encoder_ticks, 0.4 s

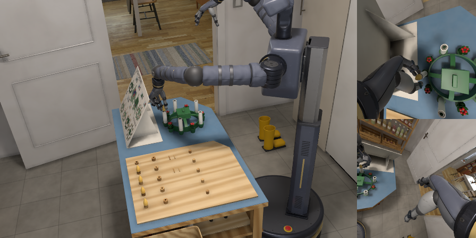R joints 124 45 -81 107 -90 97 -118, 481 -167 481, 0 0 -100, 100 0 0, 96, tips 15 -12 123, 21 106 124, 4 106 125, -13 107 122, -28 104 102. L joints 95 25 -113 63 101 -63 14, 635 172 120, -40 18 -90, -83 35 44, 23, tips 15 -28 124, 24 -66 126, 6 -65 126, -10 -40 66, -22 -39 59. Torso joints 744. Base. Camera -154 1746 1161, 35 -77 -54, -93 -36 -8
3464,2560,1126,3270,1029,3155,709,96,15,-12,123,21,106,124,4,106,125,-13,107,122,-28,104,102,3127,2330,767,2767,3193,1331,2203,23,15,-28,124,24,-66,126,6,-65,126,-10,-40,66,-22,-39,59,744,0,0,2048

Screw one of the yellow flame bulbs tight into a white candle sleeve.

3464,2560,1126,3270,1029,3156,709,96,15,-12,123,21,106,124,4,106,125,-13,107,122,-28,104,102,3128,2330,767,2768,3192,1331,2203,0,15,-34,124,24,-59,125,6,-60,125,-10,-40,66,-21,-39,58,744,0,0,2048
